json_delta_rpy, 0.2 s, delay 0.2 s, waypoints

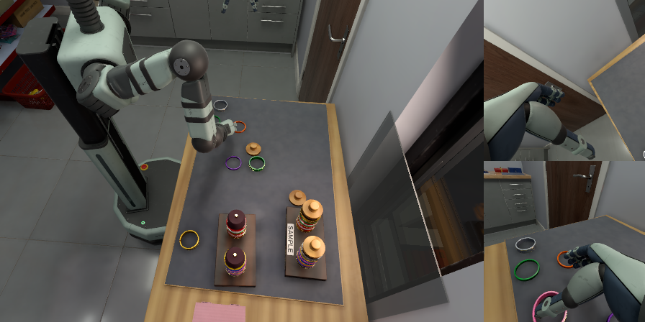R 390 -163 87, -32 60 -74, 92 37 -10, 81, tips 12 -9 103, 18 88 104, 3 87 105, -10 88 102. L 499 8 432, 0 0 -100, -100 0 0, 81, tips 13 10 103, 18 -89 104, 3 -89 105, -11 -90 102. Base. Camera 351 -865 893, 10 55 -83, 99 -17 1

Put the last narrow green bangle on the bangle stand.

{"right": {"position": {"x": -0.3, "y": 48.9, "z": -15.5}, "rotation": {"roll": 3.6, "pitch": -2.4, "yaw": 8.4}, "thumb": {"thumb_x": 0.0, "thumb_y": -0.1, "thumb_z": 0.0}, "index": {"index_x": 0.0, "index_y": 0.1, "index_z": 0.0}, "middle": {"middle_x": 0.1, "middle_y": 0.9, "middle_z": -0.1}, "ring": {"ring_x": 0.0, "ring_y": 0.1, "ring_z": 0.0}}, "left": {"position": {"x": 0.3, "y": 0.1, "z": -0.4}, "rotation": {"roll": -0.1, "pitch": 0.0, "yaw": 0.0}}, "base": {"forward": 0.3, "left": 0.3, "turn_left": 0.0}}
